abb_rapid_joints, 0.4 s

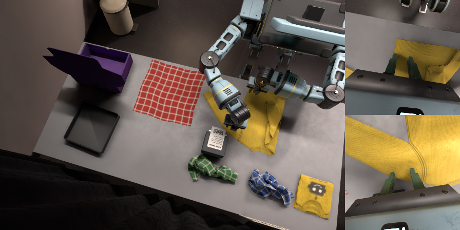R joints 127 28 -92 77 -87 90 -132, 614 -171 831, 0 0 -100, -2 100 0, 40. L joints 128 -3 -89 99 94 -90 98, 381 -100 839, -1 0 -100, 5 100 0, 28. Torso joints 292. Base. Camera 1022 -335 2142, -28 -12 -95, -29 96 -4
T_ROB_R: MoveAbsJ [126.9,28.3,-92.1,77.2,-87.4,89.6,-132.3], vmax, fine, tool0;
T_ROB_R: g_MoveTo 39.8;
T_ROB_L: MoveAbsJ [127.5,-2.6,-89.4,98.5,93.9,-89.9,98.0], vmax, fine, tool0;
T_ROB_L: g_MoveTo 28.0;
Set_torso [292.3];
Set_base [0.0,0.0,0.0];

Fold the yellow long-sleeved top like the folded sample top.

T_ROB_R: MoveAbsJ [126.6,28.2,-92.1,77.1,-87.6,89.3,-132.4], vmax, fine, tool0;
T_ROB_L: MoveAbsJ [126.8,-4.0,-90.3,97.2,93.0,-89.2,102.1], vmax, fine, tool0;
